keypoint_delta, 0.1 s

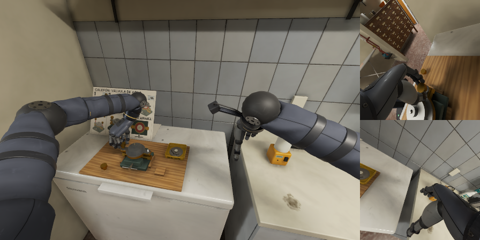R 202 333 379, 0 100 0, 40 0 91, 96, tips 15 -12 123, 21 106 124, 4 106 125, -13 107 122, -28 104 102. L -271 439 515, 0 100 0, 81 0 59, 22, tips 15 -26 125, 24 -62 126, 7 -64 126, -10 -40 66, -21 -40 59. Base. Camera 555, 0 52 86, 100 0 0

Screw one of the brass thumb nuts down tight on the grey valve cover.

R500500500 L501500500486501488510500513t501483495i499503498m500506498r500500497l500500498 B500500500
